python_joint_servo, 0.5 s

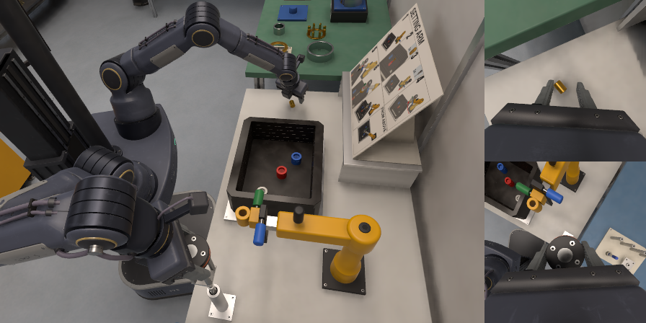R joints -56 -40 -50 94 -47 94 -22, 295 -477 364, 29 9 -95, 29 -96 0, 64. L joints -23 69 -39 71 -9 36 59, 646 231 48, 25 33 -91, 71 -70 -6, 45. Torso joints 481. Base. Camera 400 -692 884, 0 61 -79, 99 -12 -9
right.servo_j([-0.974, -0.702, -0.878, 1.645, -0.813, 1.633, -0.390])
right.gripper.move(0.064)
left.servo_j([-0.405, 1.196, -0.678, 1.232, -0.151, 0.630, 1.021])
left.gripper.move(0.045)
torso.move(0.481)
base.move(0.000, 0.000, 0.000)

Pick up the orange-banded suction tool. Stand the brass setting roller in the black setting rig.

right.servo_j([-0.974, -0.702, -0.876, 1.643, -0.812, 1.635, -0.390])
right.gripper.move(0.054)
left.servo_j([-0.471, 1.323, -0.815, 1.098, -0.065, 0.823, 1.376])
